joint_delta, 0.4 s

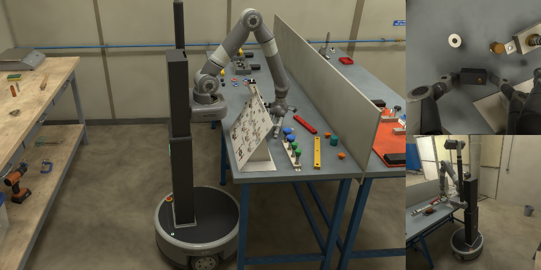R joints -5 31 -10 127 5 27 105, 475 -29 34, 0 0 -100, -60 -80 0, 73, tips 0 -49 176, 30 124 157, 0 47 178, -30 124 157. Torso joints 809. Base. Camera -217 -1758 1078, 12 85 -51, 99 -15 -1

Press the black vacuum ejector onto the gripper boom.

R503508503500507488499461t500521497i500497503m500472494r500497503 B500500500
